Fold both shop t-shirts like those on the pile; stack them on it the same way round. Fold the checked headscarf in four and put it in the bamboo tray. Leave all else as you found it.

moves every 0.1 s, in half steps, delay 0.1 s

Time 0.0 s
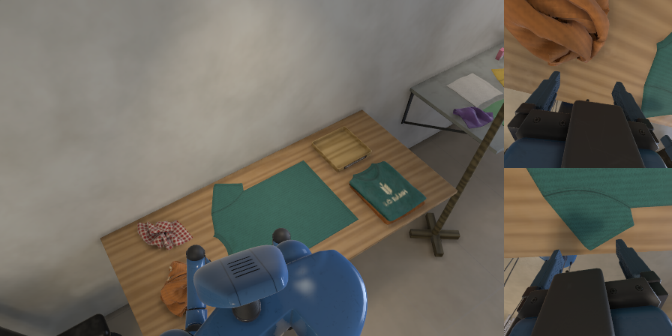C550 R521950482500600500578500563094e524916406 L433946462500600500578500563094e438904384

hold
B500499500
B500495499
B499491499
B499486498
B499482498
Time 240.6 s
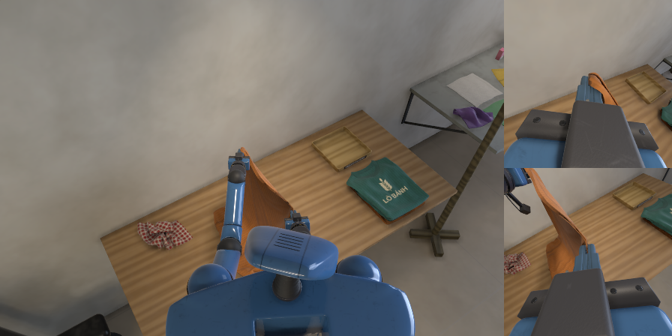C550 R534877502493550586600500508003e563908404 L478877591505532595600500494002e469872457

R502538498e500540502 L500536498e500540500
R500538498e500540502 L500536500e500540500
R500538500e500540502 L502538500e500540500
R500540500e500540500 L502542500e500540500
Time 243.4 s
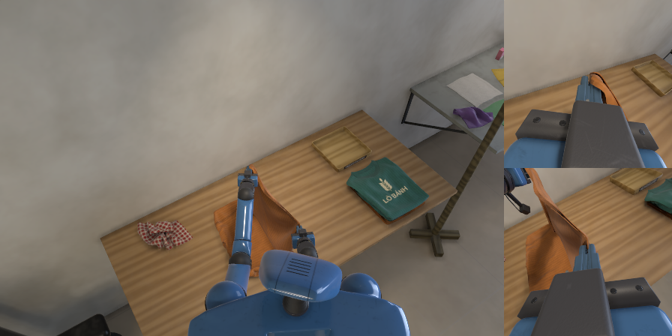C550 R546914508493550587600499508003e574946412 L490914598505531595600500494002e481910464

B529449500
B527452500
B523459500
B518468500
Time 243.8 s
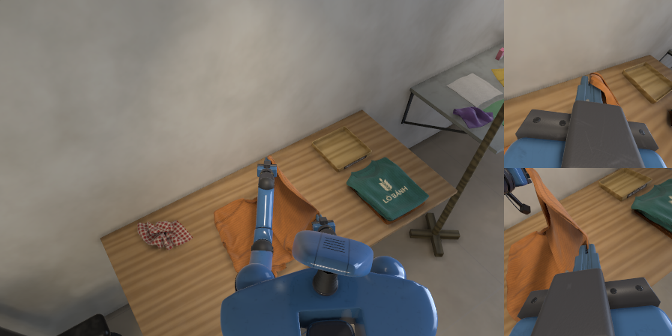C550 R569914523493550586600500508003e596946426 L513914613505532595600500494002e503910478

B512478500
hold
hold
hold
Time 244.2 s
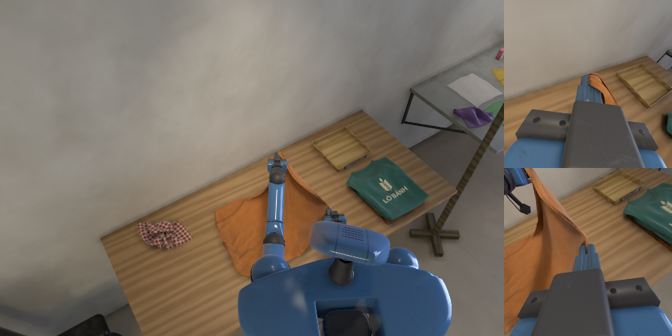C550 R579915529493550586600500509003e606946432 L523915619505532595600501495002e513910484

hold
hold
hold
hold
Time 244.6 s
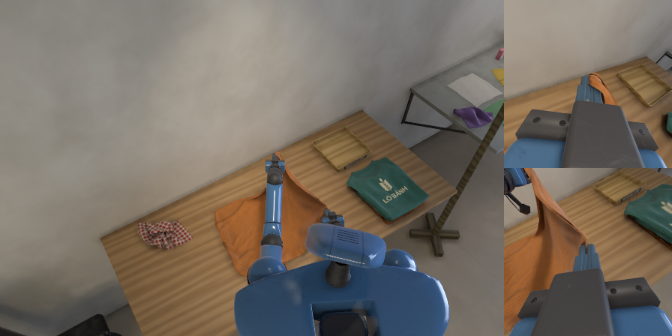C550 R577914528493550586600499508003e605946432 L521914618505531595600500494002e512910484

hold
hold
hold
hold
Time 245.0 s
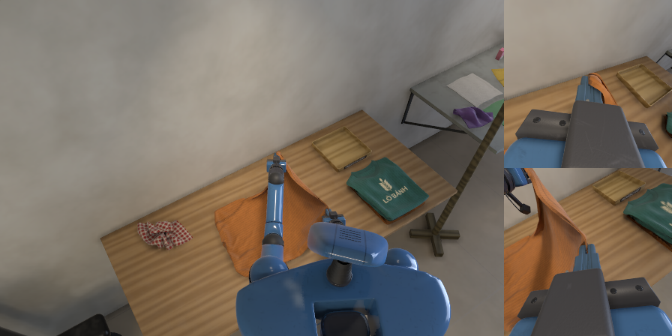C550 R578914528493550586600500508003e605946432 L522914618505531595600500494002e512910484

hold
hold
R502514498496500500500 L502512498498500500500
R503528494492500499500 L503528494496500500500
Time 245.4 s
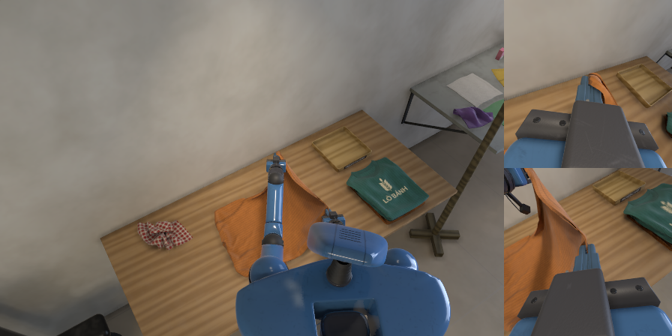C550 R578914529493550586600500508003e605946432 L522914618505532595600500494002e512910484

R505540491490500499500 L505540491492500501500
R505548491488500499500 L505546491492500501500
R507558491484500500500 L507558491490500499500
R507568489480500498500 L507570489488500499500
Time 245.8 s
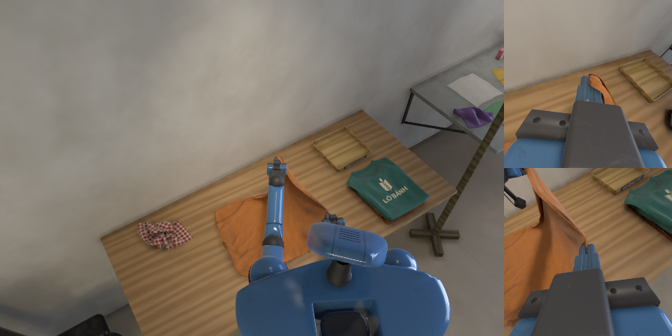C550 R579923527493556582600500509003e607947429 L523922617505536593600500495002e513912483

R507576487478500498500 L507576487486500501500
R507582485476500498500 L507582485484500502500
R504586483474502499500 L504584483480500502500
R502584482472502497500 L502584482476500500500
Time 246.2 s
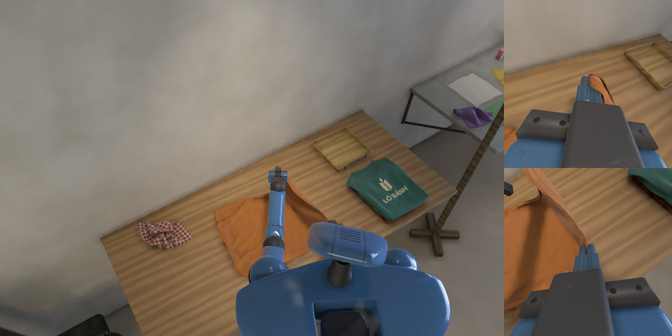C550 R580939525494569572600500509003e610947425 L524939614505546589600500495002e514912482

R500578480472500497500 L500576482476500500500
R496570480474500499500 L496570480478502502500
R494558482478500498500 L494558480482502502500
R494548482482500500500 L494548482484500500500
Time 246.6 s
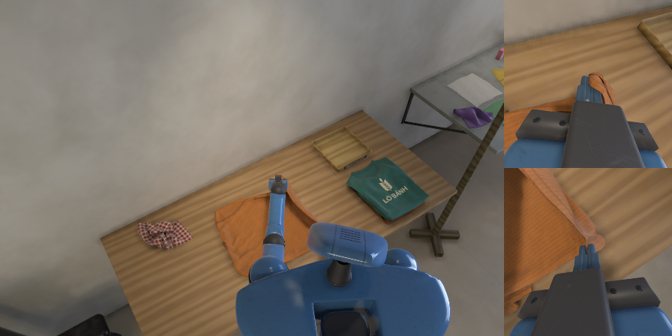C550 R580957521496583556600500508003e610947424 L524957610504560580600500494002e514909485

R494540484486500499500 L495540486488500501500
R495532488488500499500 L495530488490500501500
R497516494 L497518492
R500504498
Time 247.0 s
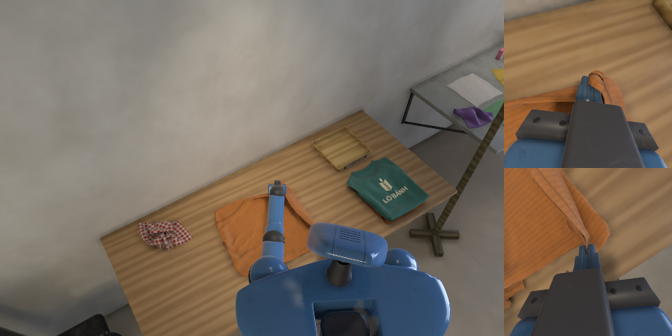C550 R579966518496589546600500508003e610947424 L523966607504568574600500494002e513906487

hold
hold
hold
hold
L500500502
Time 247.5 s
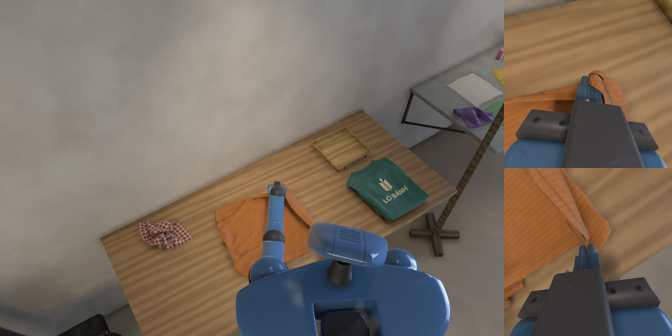C550 R579967517496589546600500508003e610947424 L523967607504568573600500495002e513906487

R502500500 L502500502
hold
R500500500
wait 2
B502498500
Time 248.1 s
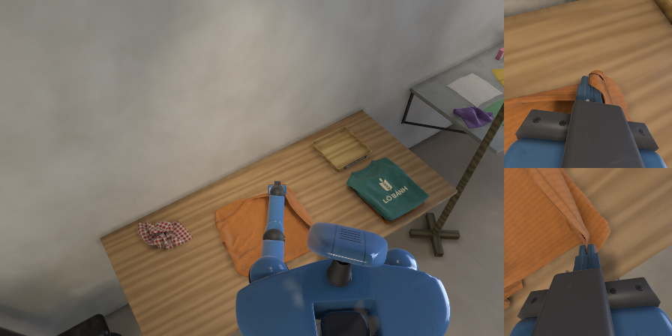C550 R579967517496589546600500508003e610947424 L523967607504568573600500495002e514905487

B506492500
B511485500
R504502504498500500500 B517477500
B523470500
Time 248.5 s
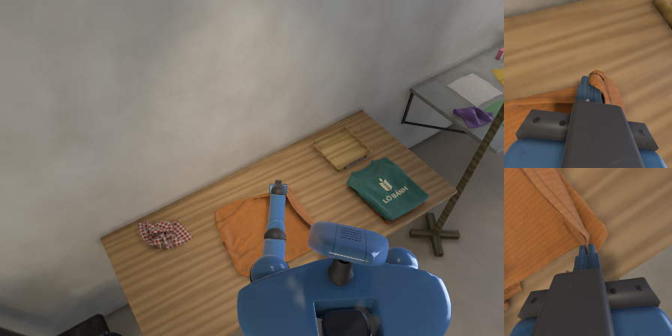C550 R581967520496589546600500508003e614947426 L526966609504568573600499495002e517905490

L504502504 B527465500
B530462500
B531460500
B531459500
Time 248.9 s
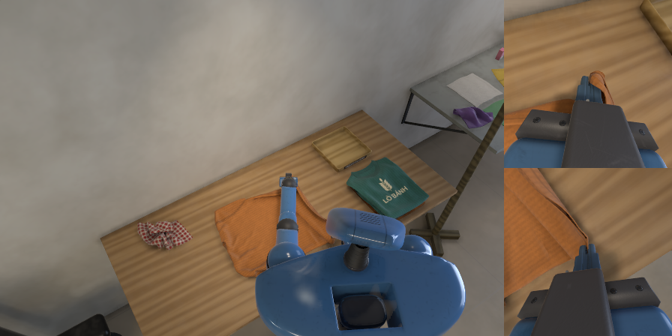C550 R596967532496589545600500509003e628947439 L541967622504568573600500495002e531905502

B530460500
B529463500
B526467500
B521473500
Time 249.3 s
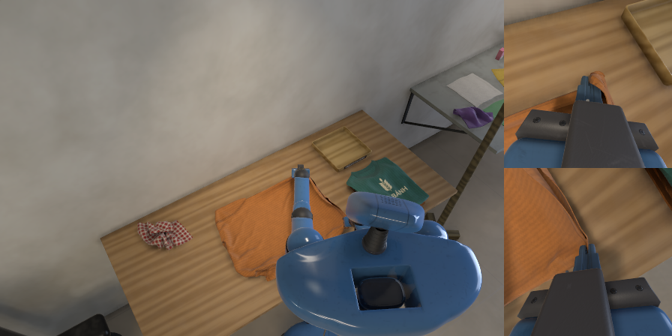C550 R614967546496589545600500509003e645947453 L558967636504568573600500495002e548905516

B515479500
B510487500
hold
hold
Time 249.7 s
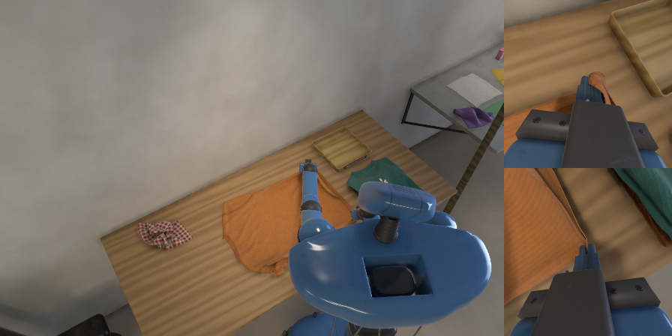C550 R623967555496589545600500509003e654947461 L567967644504568573600500495002e557905524

hold
hold
hold
hold
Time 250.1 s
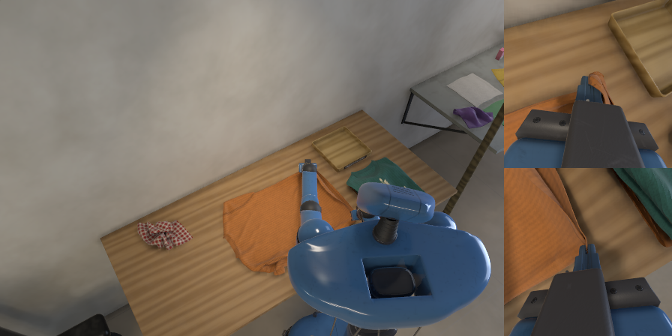C550 R622967554496589545600500509003e654947461 L566967643504568573600500495002e557905524

hold
hold
hold
hold
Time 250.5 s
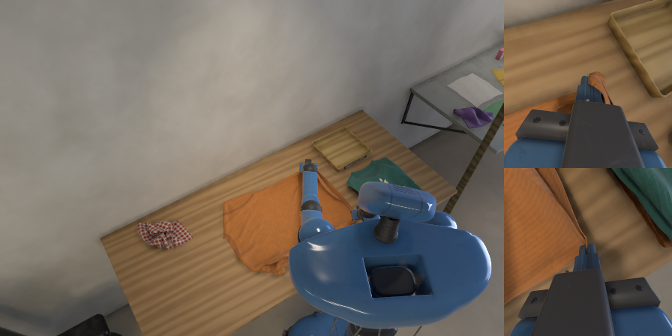C550 R623967554496589545600500509003e654947461 L567967644504568573600500495002e557905524

hold
hold
hold
hold
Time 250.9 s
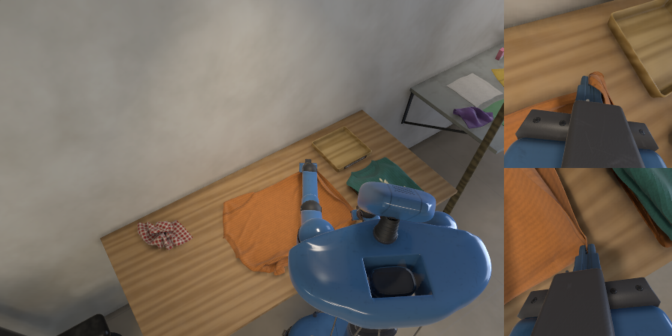C550 R623967554496589545600500509003e654947461 L567967644504568573600500495002e557905524

hold
hold
R500508500e500508500 L500508500e500510500
R500524500e500524500 L500524500e500526500
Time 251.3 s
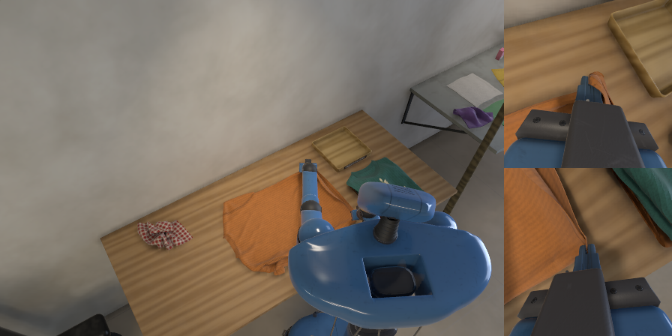C550 R622967554496589545600500509003e654947461 L567967644504568573600500495002e557905524

R500538500e500538500 L500538500e500538500
R500546500e500542498 L500546500e500538502
R500544500e500542498 L500544500e500538502
R500534498e500540502 L500534500e500544498
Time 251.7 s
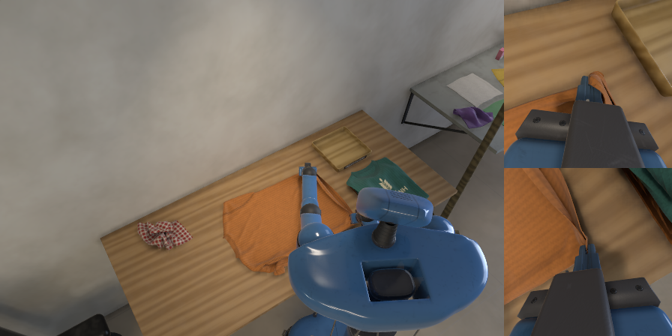C550 R622976554496589545600500509003e654954461 L567976644504568573600500495002e557912524

R500516498e498524502 L500516500e500530498
hold
hold
hold
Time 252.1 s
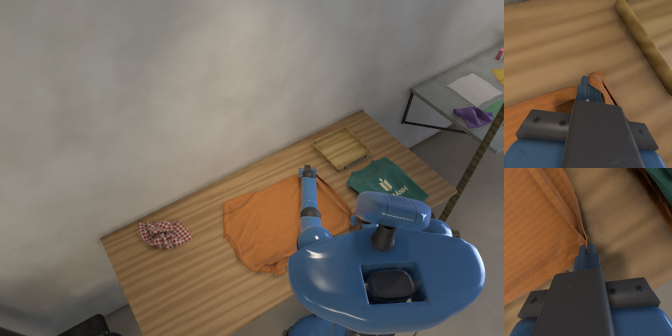C550 R622979554496589545600500509003e654960461 L567979644504568573600500495002e557918524

hold
hold
B501499500
B504493500
B509484500
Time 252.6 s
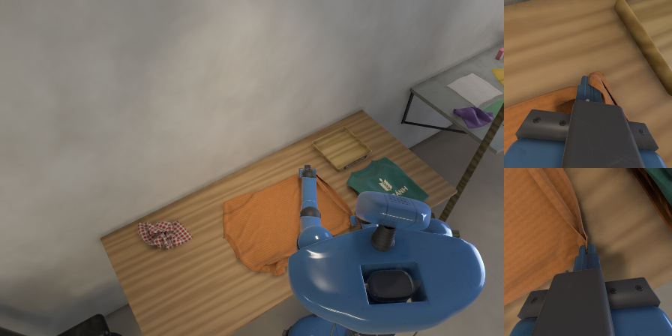C550 R623979554496589545600500509003e654960461 L567979644504568573600500495002e557918524

B511481500
B507488500
hold
hold
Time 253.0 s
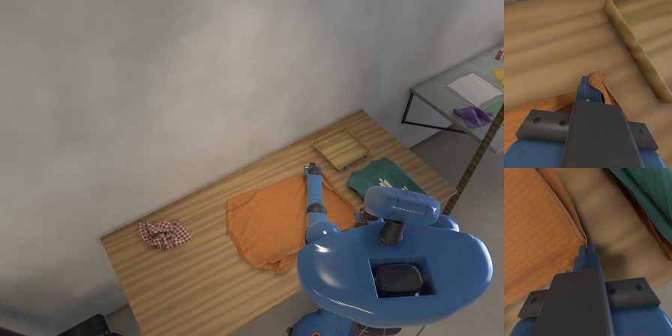C550 R630980559495589544600501509003e660960465 L575980649503569573600501495002e563918528

hold
hold
hold
hold
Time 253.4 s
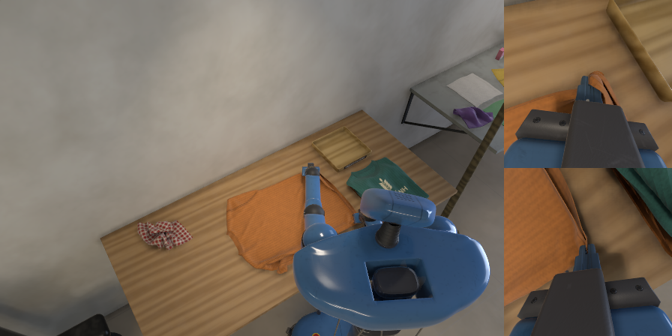C550 R628979558496589545600500509003e660960465 L572979647504568573600500495002e563918528

hold
hold
R498498498
hold
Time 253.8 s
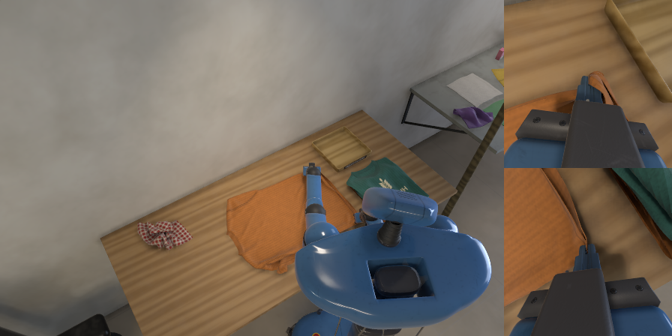C550 R628979558496589545600500509003e660960465 L573979648504568573600500495002e563918528

R502500500500500500510 L502500500500500500510
R502500500500500500506 L502500500500500500507
hold
hold
